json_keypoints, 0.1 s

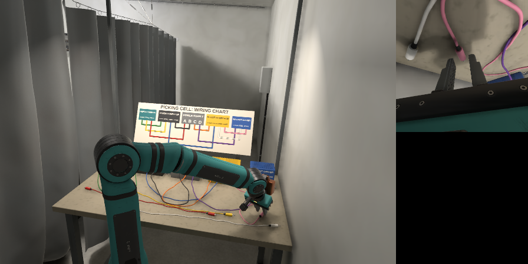R 352 -502 35, 37 -33 -87, 66 76 0, 26. Base. Camera -642 -194 721, 95 -1 -31, 0 -100 3
{"arm": {"points": [306.9, -462.7, 138.7, 336.9, -519.5, 34.8, 366.8, -485.1, 34.6]}, "base": [0.0, 0.0, 0.000]}

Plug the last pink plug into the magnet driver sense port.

{"arm": {"points": [306.1, -466.3, 121.6, 338.7, -521.7, 17.7, 367.0, -485.9, 17.6]}, "base": [-0.1, 0.0, 0.000]}
